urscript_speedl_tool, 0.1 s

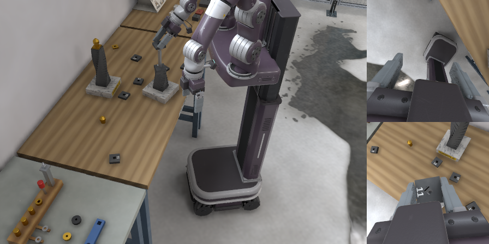R -100 919 1447, -61 74 -28, -41 0 91, 49. L 49 902 1020, -1 100 0, -43 0 90, 94. Base. Camera 1224, 1 71 71, 100 -2 0

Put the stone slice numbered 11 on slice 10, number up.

speedl(in_tool([-0.025, 0.000, 0.030, -0.03, 0.10, -0.03]), a=5) # right
rq_move(146) # right
speedl(in_tool([0.000, 0.000, 0.000, 0.00, 0.00, 0.00]), a=5) # left
rq_move(0) # left
set_base([0.000, 0.000, 0.00])
